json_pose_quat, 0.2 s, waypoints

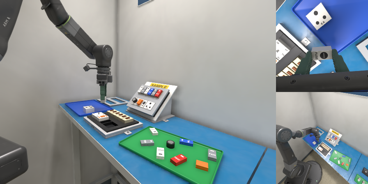R 536 -129 89, 0 1 -100, 88 47 1, 43. Camera -59 -587 248, 90 40 -17, 41 -91 4
{"arm": {"position": [0.536, -0.129, 0.089], "rotation": [0.001, -0.516, -0.856, -0.004], "gripper": 0.043}}

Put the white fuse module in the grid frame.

{"arm": {"position": [0.489, -0.169, 0.090], "rotation": [0.000, -0.634, -0.773, 0.001], "gripper": 0.033}}
